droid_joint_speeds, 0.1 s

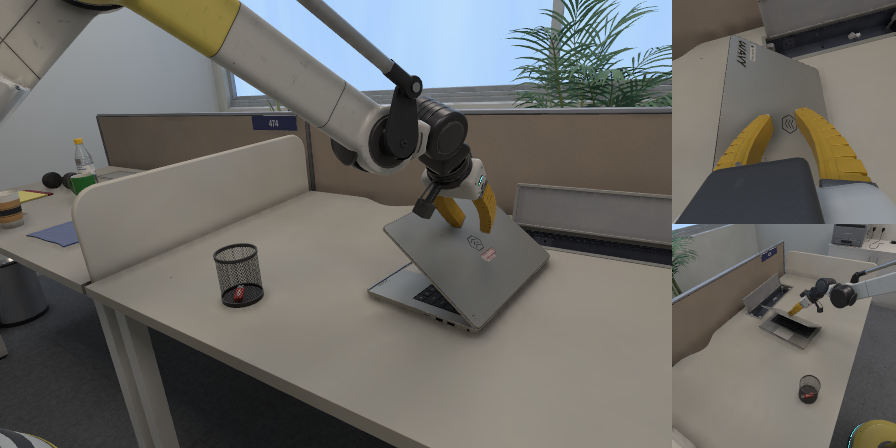R joints 24 47 126 18 53 -27, 795 -270 120, 65 -2 -76, -4 -100 -1, 34. Torso joints 19. Camera 60 -511 407, 75 57 -34, 58 -81 -8

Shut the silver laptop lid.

[-0.15, 0.20, 0.36, -0.11, -0.04, 0.18, 0.70, 0.000]
